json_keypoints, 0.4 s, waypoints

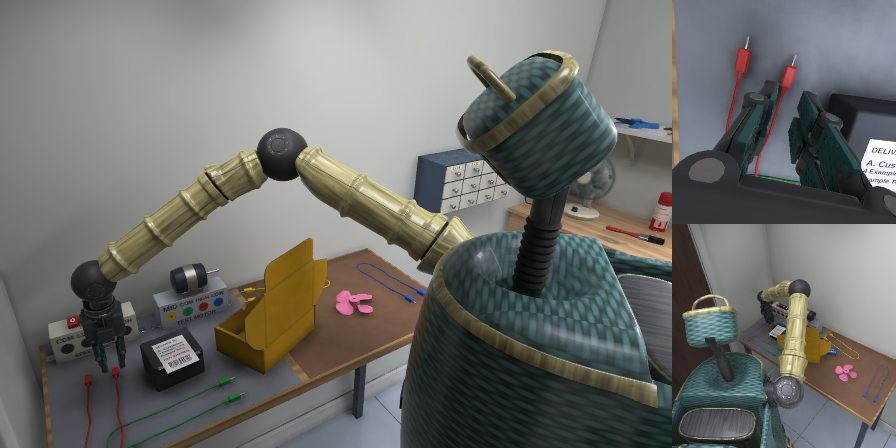R 892 -21 77, 9 -7 -99, -66 -75 -1, 23. Base. Camera 143 582 820, 28 -86 -42, -94 -33 3
{"arm": {"points": [881.0, -13.2, 196.6, 906.2, -4.9, 77.6, 877.5, -37.6, 77.2]}, "base": [0.0, 0.0, 0.000]}

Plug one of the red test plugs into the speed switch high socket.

{"arm": {"points": [885.5, -14.5, 137.9, 910.6, -7.6, 18.8, 880.9, -39.7, 18.7]}}
